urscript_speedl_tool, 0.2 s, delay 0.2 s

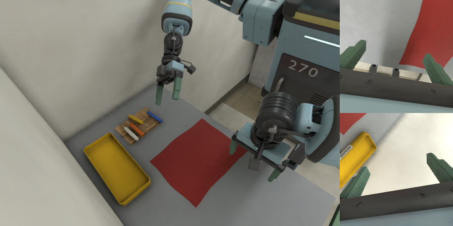R -41 485 498, -14 49 -86, 55 -68 -48, 110. L 199 525 268, 0 100 0, -71 0 71, 110. Base. Camera 772, -4 74 67, 100 6 0

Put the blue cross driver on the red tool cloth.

speedl(in_tool([-0.168, -0.078, -0.012, -0.16, -0.56, 2.25]), a=5) # right
rq_move(0) # right
speedl(in_tool([0.000, 0.000, 0.000, 0.00, 0.00, 0.00]), a=5) # left
rq_move(0) # left
set_base([0.000, 0.000, 0.00])
